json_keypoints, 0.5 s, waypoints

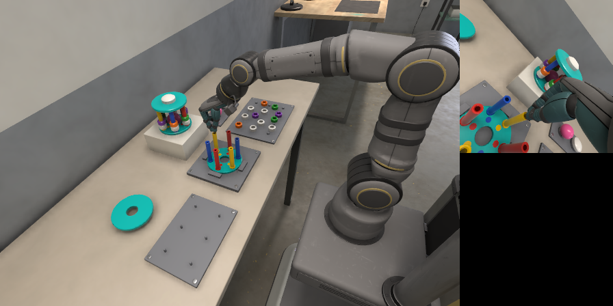R 481 -19 114, 0 0 -100, 100 -1 0, 0, tips 12 36 105, 14 44 106, 5 36 58. Base. Camera 163 454 545, 36 -63 -68, -90 -44 -7
{"arm": {"points": [481.1, -18.8, 234.4, 470.9, -18.5, 114.4, 490.9, -18.7, 114.3], "thumb": [11.8, 35.9, 105.3], "index": [13.8, 44.1, 105.6], "middle": [5.3, 36.5, 57.5]}, "base": [0.0, 0.0, 0.000]}

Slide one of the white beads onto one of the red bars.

{"arm": {"points": [479.6, -19.3, 243.8, 470.0, -19.0, 123.8, 490.0, -19.2, 123.9], "thumb": [12.7, 40.1, 103.6], "index": [15.1, 39.2, 104.2], "middle": [5.3, 36.4, 59.0]}, "base": [0.2, 0.2, 0.000]}
